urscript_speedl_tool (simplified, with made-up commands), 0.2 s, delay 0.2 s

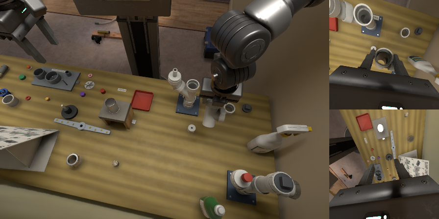R -308 321 338, 0 100 0, -21 0 -98, 55. L 162 506 285, 7 98 16, 98 -3 -20, 50. Base. Camera 723, -1 89 45, 100 1 0

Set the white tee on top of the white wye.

right: speedl(in_tool([0.000, 0.000, 0.000, 0.00, 0.00, 0.00]), a=5)
right: rq_move(126)
left: speedl(in_tool([0.130, -0.079, -0.077, 0.04, 0.70, 0.05]), a=5)
left: rq_move(169)
set_base([0.000, 0.000, 0.00])
